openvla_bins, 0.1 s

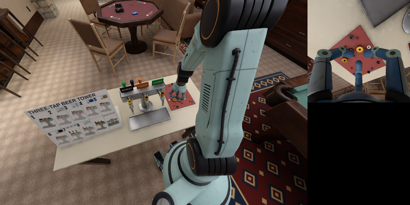R 167 -41 757, 0 54 84, -66 -63 40, 25, tips 0 -21 132, 18 10 132, -18 10 133. Base. Camera 741, 0 -53 -85

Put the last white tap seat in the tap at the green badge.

122 127 144 128 128 128 45 128 128 128 128 128 128 128 128 128 128 128 128
